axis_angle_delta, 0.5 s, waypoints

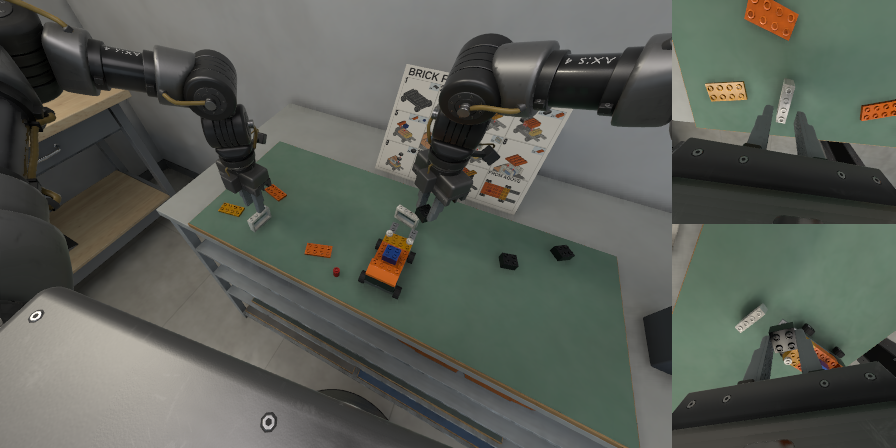R 557 -33 140, 0 0 -100, -74 -67 0, 30. L 480 362 95, -1 0 -100, -25 -97 0, 29. Base. Head 19 52. Camera 121 25 584, 59 20 -78, 33 -94 0

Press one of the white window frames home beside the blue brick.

right position: -3.1 2.3 0.0; rotation: 0.00 0.00 1.00 22.3; gripper: 0.0
left position: 0.1 0.0 0.0; rotation: 0.51 -0.15 0.85 0.6
base: 0.0 0.0 0.0
head: -0.2 0.0
